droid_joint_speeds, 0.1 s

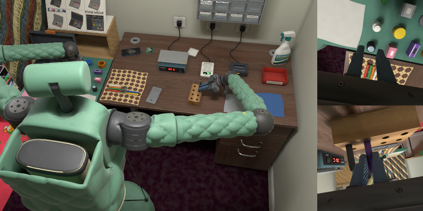R joints 64 72 -90 88 144 -61 -102, 700 -465 244, 0 82 -57, -100 0 0, 11. L joints 88 62 -103 123 80 -78 -28, 624 288 334, 0 0 -100, 100 0 0, 23. Torso joints 697. Base. Camera -483 -491 1673, 57 15 -81, 19 -98 -5

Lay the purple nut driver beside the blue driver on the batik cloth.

[0.04, 0.06, 0.04, 0.08, -0.03, -0.03, 0.09, 1.00, 0.00, 0.00, 0.00, 0.00, 0.00, 0.00, 0.00, 0.79, 0.000, 0.000, 0.000, 0.00]
